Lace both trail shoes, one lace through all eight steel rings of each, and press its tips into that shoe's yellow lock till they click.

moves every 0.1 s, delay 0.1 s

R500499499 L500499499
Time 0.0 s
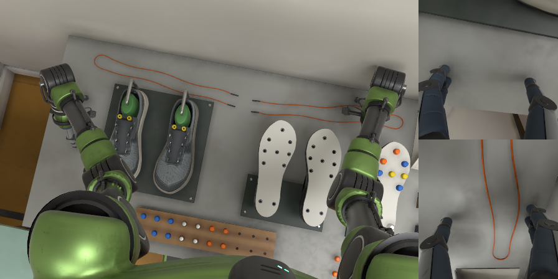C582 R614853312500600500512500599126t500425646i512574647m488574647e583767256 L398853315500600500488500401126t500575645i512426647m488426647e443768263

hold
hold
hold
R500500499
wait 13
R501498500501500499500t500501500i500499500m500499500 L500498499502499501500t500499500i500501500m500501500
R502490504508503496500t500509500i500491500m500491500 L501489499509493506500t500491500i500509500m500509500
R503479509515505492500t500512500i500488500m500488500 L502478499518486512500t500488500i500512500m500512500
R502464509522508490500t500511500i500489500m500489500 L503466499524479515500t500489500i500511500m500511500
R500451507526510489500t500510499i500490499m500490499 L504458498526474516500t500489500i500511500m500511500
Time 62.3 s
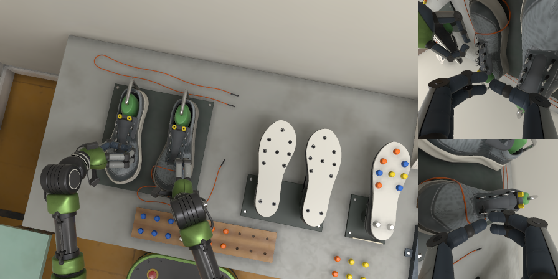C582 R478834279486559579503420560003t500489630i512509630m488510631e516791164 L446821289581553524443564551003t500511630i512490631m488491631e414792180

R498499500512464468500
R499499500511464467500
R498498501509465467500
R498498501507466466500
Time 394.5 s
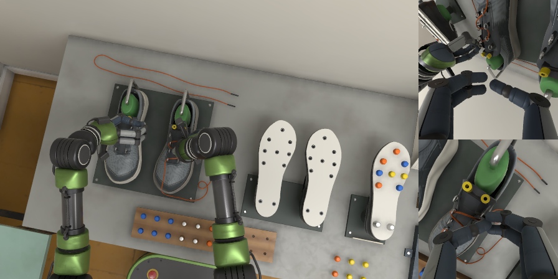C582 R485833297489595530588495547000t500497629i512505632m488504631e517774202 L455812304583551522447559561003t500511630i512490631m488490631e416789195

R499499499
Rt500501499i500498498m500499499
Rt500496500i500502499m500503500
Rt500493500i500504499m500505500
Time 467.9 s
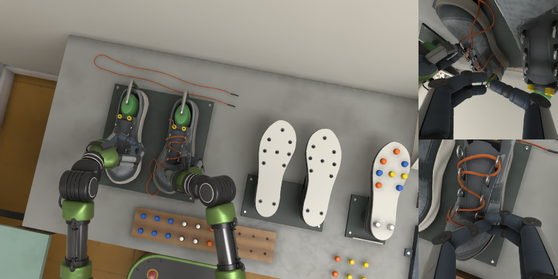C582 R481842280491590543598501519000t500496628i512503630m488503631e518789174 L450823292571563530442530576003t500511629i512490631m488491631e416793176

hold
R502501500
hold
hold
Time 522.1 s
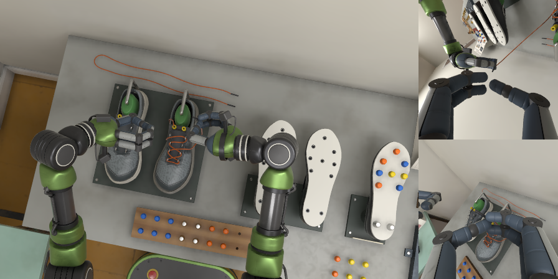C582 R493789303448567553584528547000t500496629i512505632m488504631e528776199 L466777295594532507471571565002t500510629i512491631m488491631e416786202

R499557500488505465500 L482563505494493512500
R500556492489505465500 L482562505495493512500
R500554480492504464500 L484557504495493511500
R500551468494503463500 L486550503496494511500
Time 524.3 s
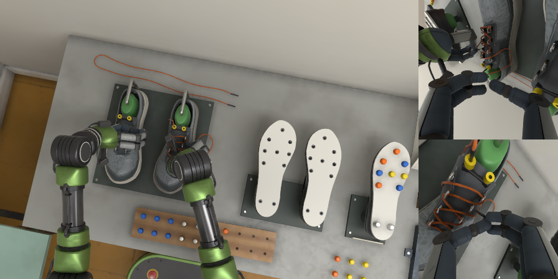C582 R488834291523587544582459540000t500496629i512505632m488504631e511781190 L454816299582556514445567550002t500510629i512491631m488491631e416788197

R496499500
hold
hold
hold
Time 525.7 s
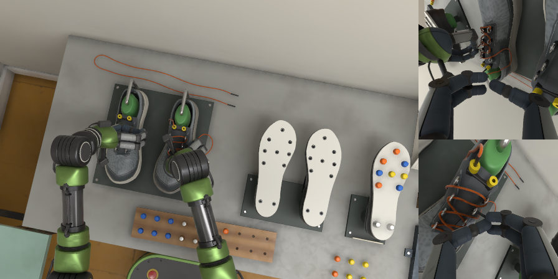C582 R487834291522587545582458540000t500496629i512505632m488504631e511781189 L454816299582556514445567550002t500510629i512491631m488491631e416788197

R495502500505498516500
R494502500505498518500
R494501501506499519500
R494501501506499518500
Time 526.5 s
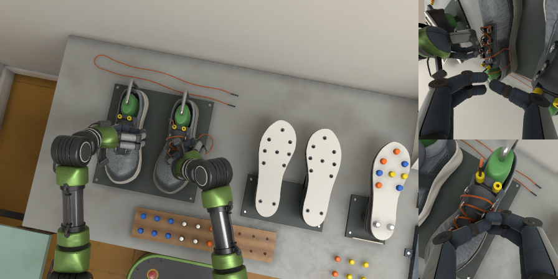C582 R483835292493585553591483539000t500496629i512505632m488504631e517785184 L454816299582556514445567550002t500510629i512491631m488491631e416788197

Rt500494500i500504499m500506500
Rt500493501i500505499
Rt500493501
Rt500494502i500502500
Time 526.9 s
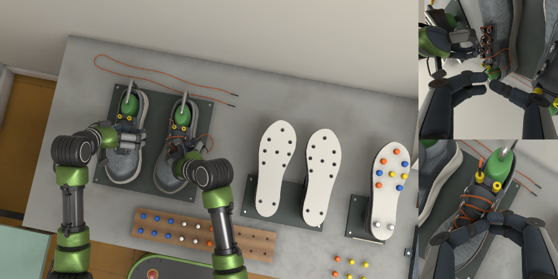C582 R483835292493584553591483539000t500492628i512509631m488508631e517785184 L454816299582556514445567550002t500510629i512491631m488491631e416788197

Rt500495502
Rt500496502
hold
R499498499
R499492494501499499500
R500485490503497497500
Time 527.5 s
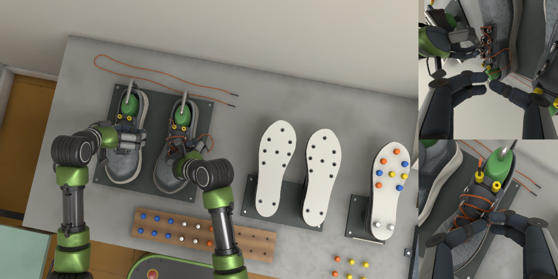C582 R483834292493584553591483539004t500488629i512510631m488509631e517785183 L454816299582556514445567550002t500510629i512491631m488491631e416788197

R499484488512491489500t500500501
R499487490521483480500t500502500
R498494492527476472500t500503499
R498497495528473468500
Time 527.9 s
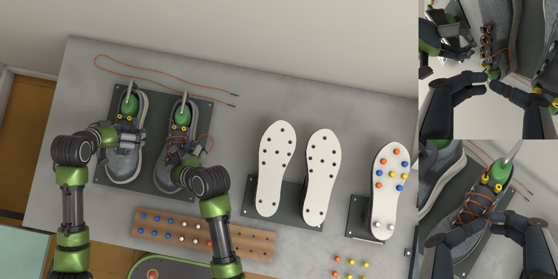C582 R483830289497576565581464546005t500488630i512510631m488510631e517788175 L454816299582556514445567550002t500510629i512491631m488491631e416788197

R498499497527471466500
R498500499525471466500
R499500499522470465500
R499500499520470464500
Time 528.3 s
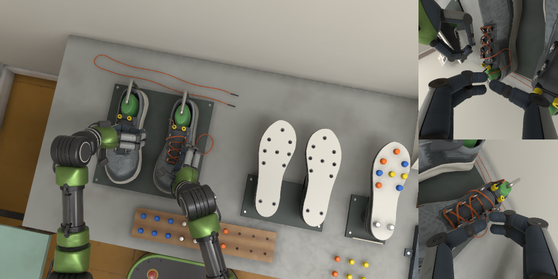C582 R482829289496552585542423549003t500489630i512510631m488510631e516791166 L454816299582556514445567550002t500510629i512491631m488491631e416788197

R499500499519470462500
R499499499517470461500
R499499499515470460500
R499498500513470460500
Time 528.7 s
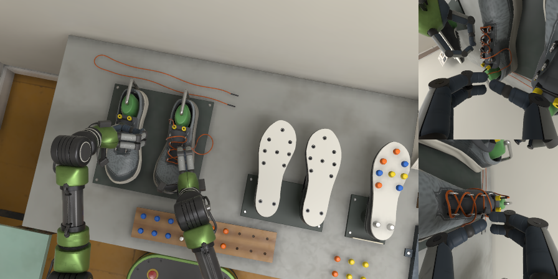C582 R481828289483536592487407534003t500489630i512510631m488510631e517792162 L454816299582556514445567550002t500510629i512491631m488491631e416788197

R499499500512471459500
R499499500511471459500
R499498500509472458500
R499497500508473457500
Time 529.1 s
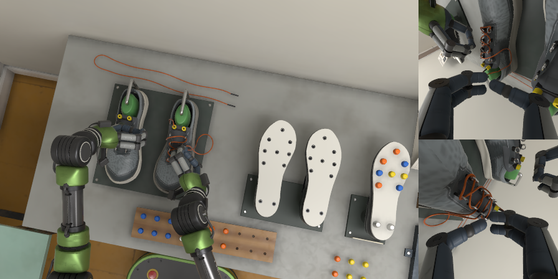C582 R481828289467535588437423507003t500489630i512510631m488510631e517792160 L454816299582556514445567550002t500510629i512491631m488491631e416788197

R498497501507474456500
R498497501507474456500
R498497501505475455500
R498498500504476456500
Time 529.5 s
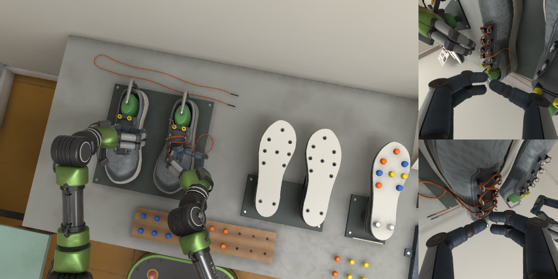C582 R480828290462546580409465476003t500489630i512510631m488510631e517792161 L454816299582556514445567550002t500510629i512491631m488491631e416788197

R497500503503480461500
R496502505503485469500
R497502504502491481500
R498501502
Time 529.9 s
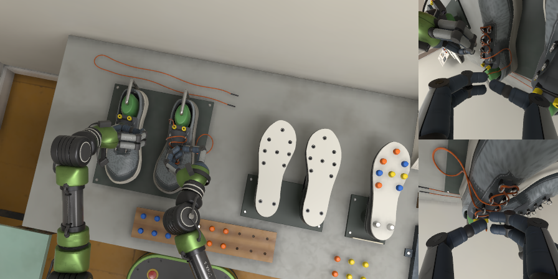C582 R479828291467559574411508455003t500489630i512510631m488510631e515792163 L454816299582556514445567550002t500510629i512491631m488491631e416788197

R500500500501499497500
R500499499
R500499498500500500500
hold
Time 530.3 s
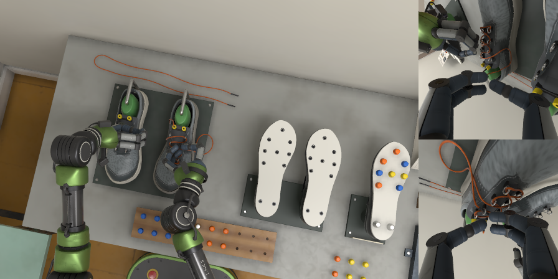C582 R478829292469560574413513453003t500489630i512510631m488510631e515791163 L454816299582556514445567550002t500510629i512491631m488491631e416788197

hold
R499503503499501499500
R497506506499501498500
R496507508499501498500
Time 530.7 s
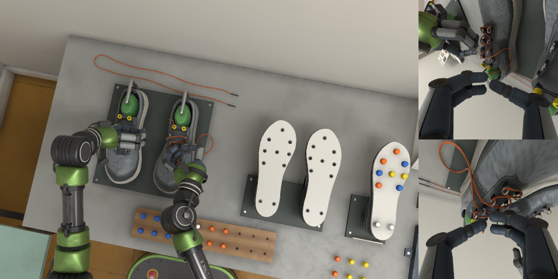C582 R478829292469561573413513453003t500489630i512510631m488510631e514791164 L454816299582556514445567550002t500510629i512491631m488491631e416788197

R496507507
R498504505500501499500
R499503502
hold
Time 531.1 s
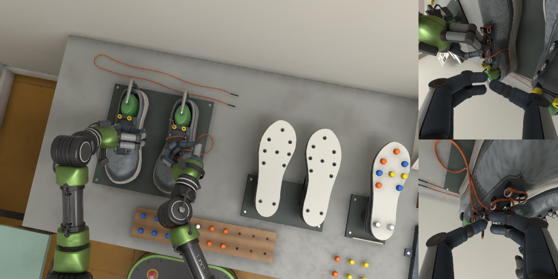C582 R477831295471562573412514454003t500489629i512510631m488510631e513790167 L454816299582556514445567550002t500510629i512491631m488491631e416788197

hold
hold
Rt500504501i500495500m500495500
hold
Rt500504500i500495500m500495500
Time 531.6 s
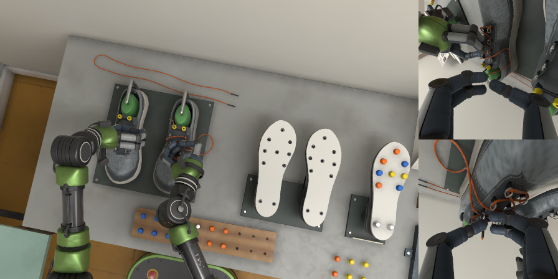C582 R477831295472562573412514454000t500491629i512508631m488508631e513790167 L454816299582556514445567550002t500510629i512491631m488491631e416788197

Rt500505500i500495500m500495500
Rt500505500i500495500m500495500
Rt500505500i500499500
Rt500503498i500497498m500497498
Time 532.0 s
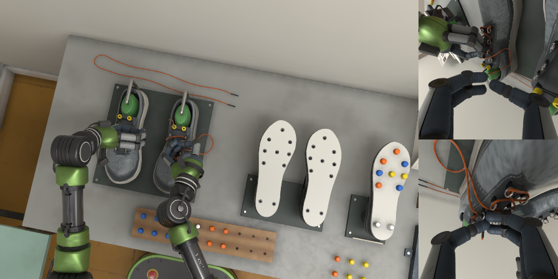C582 R477831295472562573412514454000t500495631i512504632m488503632e513790167 L454816299582556514445567550002t500510629i512491631m488491631e416788197

Rt500505496i500495497m500495497
hold
hold
Rt500504498
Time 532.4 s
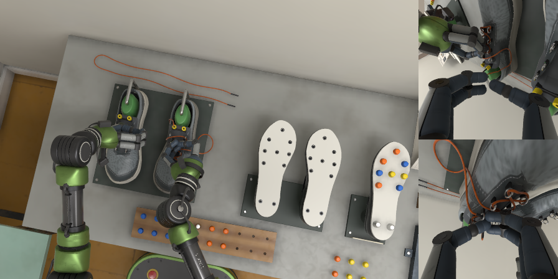C582 R477832295472562573412514454000t500496629i512504632m488503631e513790167 L454816299582556514445567550002t500510629i512491631m488491631e416788197

Rm500496498
hold
hold
hold
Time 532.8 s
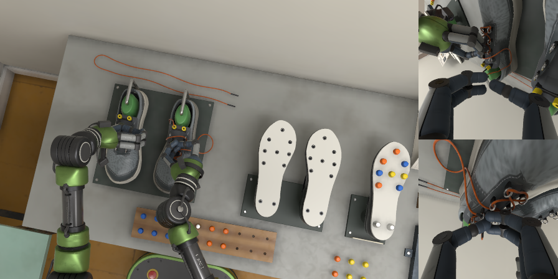C582 R477831295472562573412514454000t500496629i512504632m488502631e513790167 L454816299582556514445567550002t500510629i512491631m488491631e416788197

hold
hold
hold
hold
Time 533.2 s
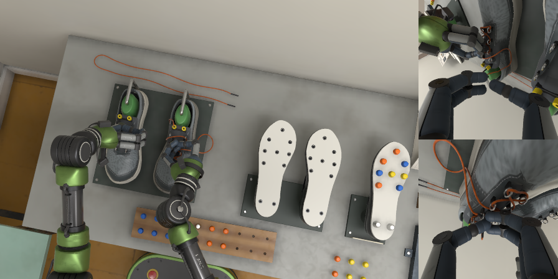C582 R477831295472562573412514454000t500496629i512504632m488502631e513790167 L454816299582556514445567550002t500510629i512491631m488491631e416788197

hold
hold
hold
hold
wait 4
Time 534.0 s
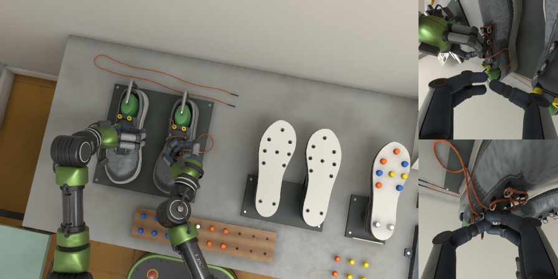C582 R477831295472562573412514454000t500496629i512504632m488502631e513790167 L454816299582556514445567550002t500510629i512491631m488491631e416788197

hold
hold
hold
hold
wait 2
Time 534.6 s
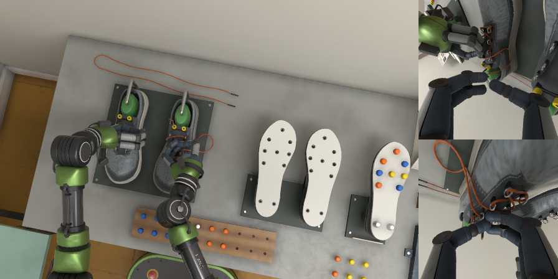C582 R477831295472562573412514454000t500496629i512504632m488502631e513790167 L454816299582556514445567550002t500510629i512491631m488491631e416788197

hold
hold
hold
hold
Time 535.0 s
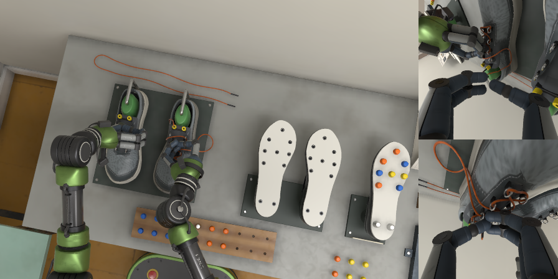C582 R477831295472562573412514454000t500496629i512504632m488502631e513790167 L454816299582556514445567550002t500510629i512491631m488491631e416788197

hold
hold
hold
R497499497501497490500 L493495500494491490500t500501500i500499500m500499500
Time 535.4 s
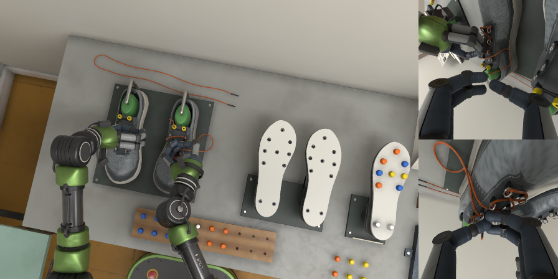C582 R476831295472562573412514454000t500496629i512504632m488502631e513790167 L454816299582556514445567550002t500510629i512491631m488491631e416788197

R492498496502494482500 L485490501488482479500
R485495496502494485500 L478486502483475471500
R481490497501496497500 L477483502482474468500t500501500
R481486498500498512500t500503498m500497498 L477483502481474468500
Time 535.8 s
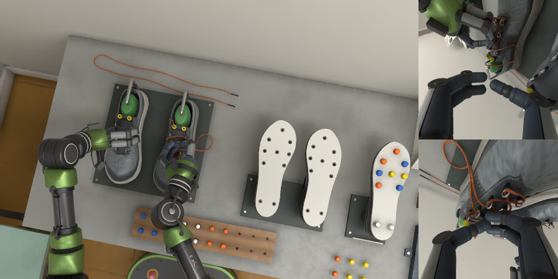C582 R473830294476564573418527449000t500496630i512504632m488502631e511790167 L449812300590535528458587526004t500511629i512490631m488490631e413789195

R486483499500500523500i500496497 L478483501481474468500
R490478499500501530500 L479483501480474468500
R491473499500501532500 L481482499479475468500
R492467499499500532500 L483480497478477468500
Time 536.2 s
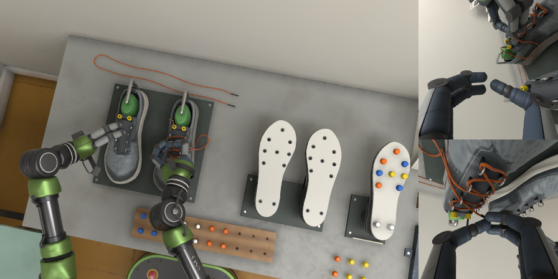C582 R467823294459555573414501450000t500496629i512504632m488502631e513791166 L441806301586509551492600495005t500512629i512490631m488490631e410791189

R494464500498499532500 L485479496477479468500
R497460501496497532500 L487477494475482468500
R501457501495494531500 L489476492473485468500
R503453501493490529500 L492474490471488468500
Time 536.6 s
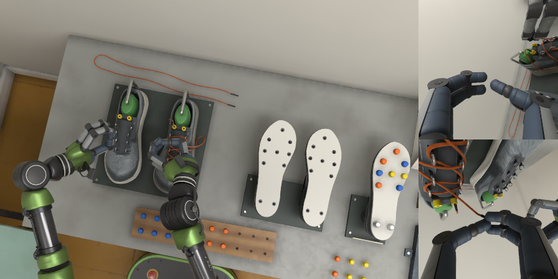C582 R465810294439539569421467449000t500496629i512504632m488502631e515791165 L435798300572496569533590470005t500512629i512490631m488490631e410792183

R504450502492486527500 L495473487470492468500
R502448502491481523500 L499472484469496468500
R499447502490477519500 L501470483469499468500
R493447502490473515500 L503470481469502467500
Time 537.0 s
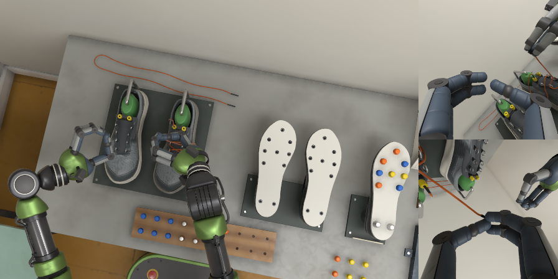C582 R466793295418526552444441441000t500496629i512504632m488502631e518789173 L434788296565496576565555447005t500512629i512490631m488490631e410792180

R488448502490471512500 L504470480469504467500
R485448502490470510500 L504470480469505467500
R484447502491470508500 L504469480469506467500
R483445502491471508500t500504498i500495497 L505469479469505467500
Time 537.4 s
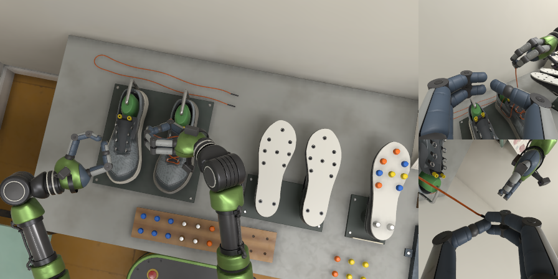C582 R461776295403518518474428435000t500496629i512504632m488502631e518781192 L436778289567498574574504433005t500512629i512490631m488490631e411793178

R483444502491473507500m500496498 L505469479470505467500
R483446501493478506500t500503498i500496497m500497498 L505470479470505467500
R485452500495484504500t500503499 L505469480470505467500
R487461499497491503500 L509469482469505467500
